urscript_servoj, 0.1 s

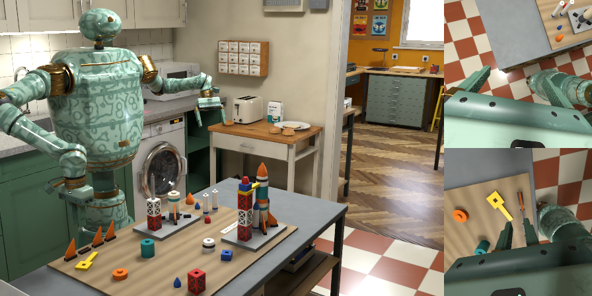R joints 81 71 -111 97 100 -70 -43, 386 -433 131, 0 -1 -100, -100 -4 0, 24. L joints -53 48 58 132 109 -88 0, 264 443 271, 43 -25 -87, -51 -86 0, 110. Torso joints 465. Base. Camera 1548 -1287 759, -56 78 -27, 82 58 0
servoj([1.4105, 1.2355, -1.9294, 1.6973, 1.7509, -1.2245, -0.7591]) # right
rq_move(200) # right
servoj([-0.9274, 0.8442, 1.0093, 2.3042, 1.8963, -1.5337, -0.0076]) # left
rq_move(0) # left
set_torso([0.465])
set_base([0.000, 0.000, 0.0000])

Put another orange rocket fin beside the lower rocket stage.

servoj([1.3598, 1.2671, -1.9328, 1.6610, 1.7301, -1.1532, -0.8012]) # right
servoj([-0.9273, 0.8454, 1.0085, 2.3034, 1.8960, -1.5334, -0.0072]) # left
set_base([0.000, 0.000, -0.0005])
